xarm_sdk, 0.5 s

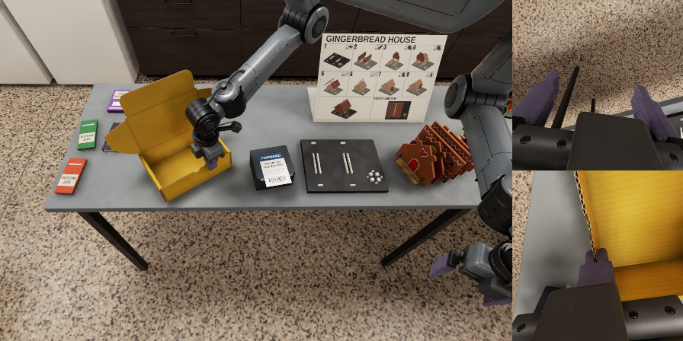R 230 -293 930, 0 0 -100, -41 -91 0, 2. L 283 367 1077, 0 0 -100, 0 -100 0, 94. Base. Camera 617 64 1678, -49 -25 -83, -50 86 3
right.set_servo_cartesian([230.0, -292.7, 930.0, -179.7, 0.0, -24.0])
right.set_gripper_position(22)
left.set_servo_cartesian([283.3, 366.6, 1076.9, 180.0, 0.0, 0.0])
left.set_gripper_position(850)
base.move(0.0, 0.0, 0.0)

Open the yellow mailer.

right.set_servo_cartesian([199.4, -298.2, 930.0, -180.0, 0.1, -7.2])
right.set_gripper_position(0)
left.set_servo_cartesian([283.3, 366.5, 1076.9, 180.0, 0.0, 0.0])
base.move(-0.1, 0.0, 0.0)
